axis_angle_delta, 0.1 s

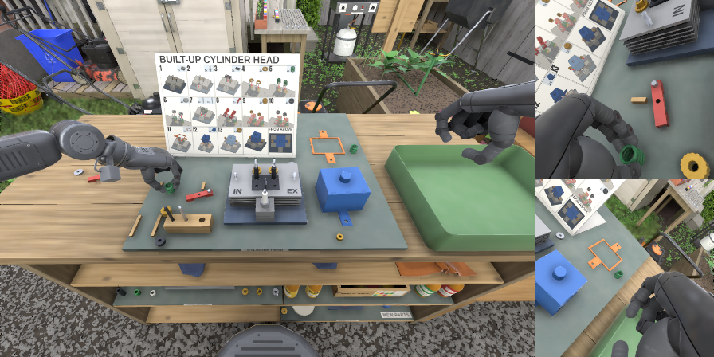R 369 -327 247, 0 0 -100, 97 26 0, 16, tips 17 25 106, 18 69 107, 6 44 74, -10 40 66, -21 39 60. L 461 266 47, 0 0 -100, -64 77 0, 15, tips 14 -30 125, 24 -59 126, 6 -61 125, -10 -42 57, -22 -41 51. Base. Head 0 45. Camera 71 -2 495, 68 0 -73, 0 -100 0

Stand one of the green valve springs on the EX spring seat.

right position: 0.0 0.0 0.0; gripper: 1.5; thumb: 0.0 0.0 0.0; middle: 0.0 0.0 0.0; ring: 0.0 0.0 0.0; little: 0.0 0.0 0.0
left position: 0.1 -1.0 2.9; gripper: 0.1; thumb: 0.2 -1.2 -0.4; index: -0.2 0.7 -0.2; middle: 0.0 0.5 -0.2; ring: -0.1 -0.1 -0.1; little: 0.0 0.0 0.0
